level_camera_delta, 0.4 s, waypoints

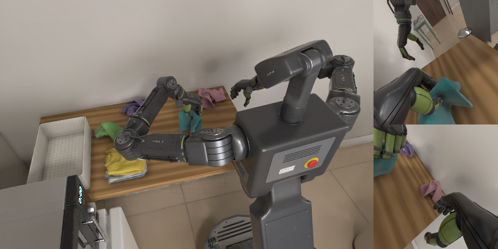R 225 844 1003, -5 100 6, -68 -8 73, 57, tips 15 11 124, 21 83 126, 4 83 126, -12 83 122, -28 85 109. L 2 845 898, 0 100 -1, -95 -1 -31, 8, tips 17 -36 123, 21 -61 126, 4 -58 126, -13 -55 122, -28 -55 109. Base. Camera 1863, -2 71 71, 100 3 0

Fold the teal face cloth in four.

R500500500t500499500i500500500m500501500r499500500l500500500 L500500500500500500492t501481494i499513496m500506497r500503499l500501500 B500500500
